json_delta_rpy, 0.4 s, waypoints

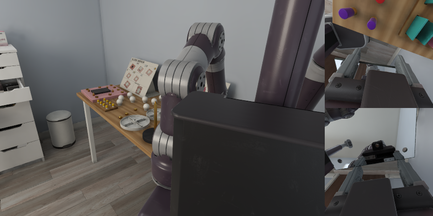R 329 -83 121, 2 8 -100, 96 -27 0, 80. L 392 136 124, -2 -8 -100, 96 -27 0, 80. Base. Camera -370 30 600, 83 39 -40, 42 -91 1

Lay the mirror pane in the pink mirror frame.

{"right": {"position": {"x": 4.7, "y": 6.9, "z": 2.3}, "rotation": {"roll": 1.2, "pitch": -0.6, "yaw": -0.4}}, "left": {"position": {"x": -3.3, "y": -6.1, "z": -0.3}, "rotation": {"roll": -1.2, "pitch": 0.5, "yaw": -0.1}}, "base": {"forward": -0.1, "left": 17.2, "turn_left": 1.8}}
